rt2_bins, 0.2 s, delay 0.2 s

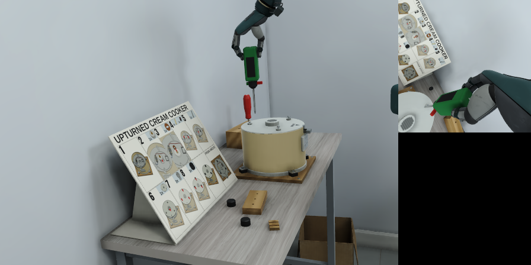R 308 -483 393, -20 -18 -96, 74 -67 -3, 35, tips 17 21 125, 24 71 126, 6 71 125. Base. Camera 1092 635 499, -44 -86 -25, -87 48 -10

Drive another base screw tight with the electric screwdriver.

0 124 155 123 129 127 130 202 128 128 128 128 128 128 128 128 128 128 128 128
